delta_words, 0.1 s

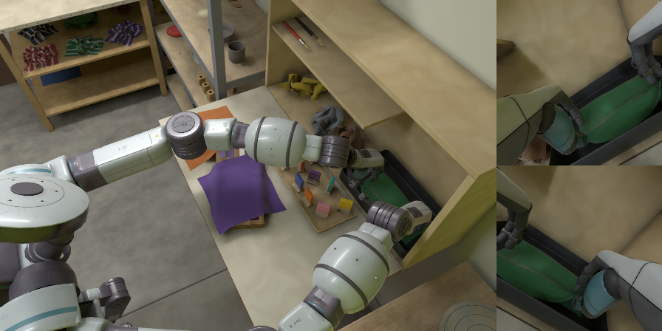R 475 1040 553, 17 98 7, 89 -18 42, 7, tips 22 43 153, 30 71 154, 6 71 154. L 388 1041 739, 16 98 8, -89 18 -43, 15, tips 21 -40 153, 30 -76 155, 6 -76 155. Base. Camera 1088, 0 80 61, 100 0 0

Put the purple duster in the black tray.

R left 2 up 9 tipaway 0 open 5t499498500i500503500m500503500 L left 2 up 8 near 1 tipaway 0 open 3t500502500i500498500m500498500 B500500500
